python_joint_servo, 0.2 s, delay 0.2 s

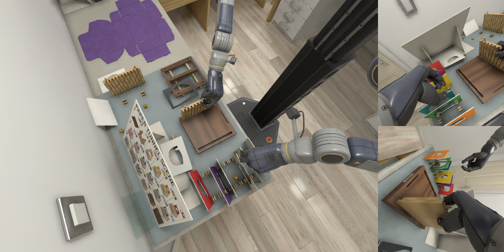R joints 71 51 -117 117 33 -34 -39, 428 -73 135, 65 0 -76, 5 100 4, 9, tips 9 36 123, 24 60 125, 5 61 125, -10 43 56, -22 42 51. L joints 82 77 -103 124 56 -49 49, 409 202 203, -3 -26 -97, -99 12 0, 12, tips 15 -33 124, 23 -60 125, 6 -60 126, -10 -40 66, -21 -39 60. Torso joints 654. Base. Camera 640 211 813, -14 -30 -94, -89 46 -1
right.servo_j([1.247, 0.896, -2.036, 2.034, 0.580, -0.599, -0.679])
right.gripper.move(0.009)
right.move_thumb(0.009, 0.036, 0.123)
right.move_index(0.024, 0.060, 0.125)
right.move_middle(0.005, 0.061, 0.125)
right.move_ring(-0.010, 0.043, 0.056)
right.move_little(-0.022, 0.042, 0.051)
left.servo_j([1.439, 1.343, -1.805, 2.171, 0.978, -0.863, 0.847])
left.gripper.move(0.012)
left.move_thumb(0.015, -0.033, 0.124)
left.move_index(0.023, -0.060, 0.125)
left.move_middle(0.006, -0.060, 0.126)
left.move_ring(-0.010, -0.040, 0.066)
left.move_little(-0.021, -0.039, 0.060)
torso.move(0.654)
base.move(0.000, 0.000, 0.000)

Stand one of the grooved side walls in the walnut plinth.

right.servo_j([1.282, 0.904, -2.081, 2.007, 0.595, -0.516, -0.700])
right.gripper.move(0.000)
right.move_thumb(0.014, 0.067, 0.108)
right.move_index(0.021, 0.045, 0.119)
right.move_middle(0.005, 0.045, 0.117)
right.move_little(-0.021, 0.041, 0.052)
left.servo_j([1.439, 1.342, -1.806, 2.171, 0.977, -0.863, 0.848])
left.move_index(0.023, -0.061, 0.126)
left.move_little(-0.021, -0.039, 0.059)
